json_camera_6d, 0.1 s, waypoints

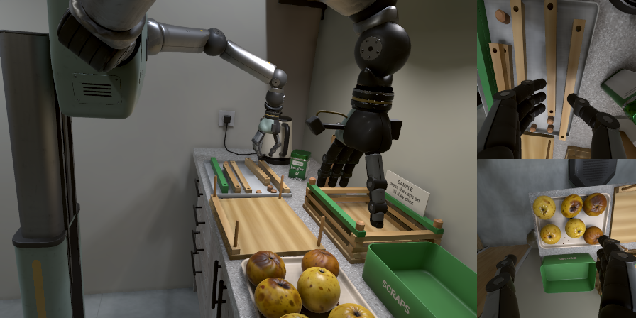R 191 61 577, -8 95 31, -19 -32 93, 126, tips 0 -75 145, 23 74 147, 0 74 147, -23 74 147. L 112 -28 1454, -15 95 27, 96 8 26, 34, tips 0 27 145, 23 -25 147, 0 -25 147, -23 -25 147. Base. Camera 521, 8 -95 -31
{"right": {"position": [0.191, 0.061, 0.577], "rotation": [-0.978, -0.021, -0.206, -0.189, -0.316, 0.930], "gripper": 0.126, "thumb": [0.000, -0.075, 0.145], "index": [0.023, 0.074, 0.147], "middle": [0.000, 0.074, 0.147], "ring": [-0.023, 0.074, 0.147]}, "left": {"position": [0.112, -0.028, 1.454], "rotation": [-0.228, -0.304, 0.925, 0.961, 0.081, 0.263], "gripper": 0.034, "thumb": [0.000, 0.027, 0.145], "index": [0.023, -0.025, 0.147], "middle": [0.000, -0.025, 0.147], "ring": [-0.023, -0.025, 0.147]}, "base": [0.000, 0.000, 0.000]}

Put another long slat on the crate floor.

{"right": {"position": [0.191, 0.062, 0.577], "rotation": [-0.978, -0.021, -0.206, -0.189, -0.317, 0.930], "gripper": 0.126, "thumb": [0.000, -0.075, 0.145], "index": [0.023, 0.074, 0.147], "middle": [0.000, 0.074, 0.147], "ring": [-0.023, 0.074, 0.147]}, "left": {"position": [0.129, 0.007, 1.513], "rotation": [-0.206, -0.297, 0.932, 0.967, 0.080, 0.240], "gripper": 0.034, "thumb": [0.000, 0.027, 0.145], "index": [0.023, -0.025, 0.147], "middle": [0.000, -0.025, 0.147], "ring": [-0.023, -0.024, 0.147]}, "base": [0.000, 0.000, 0.000]}
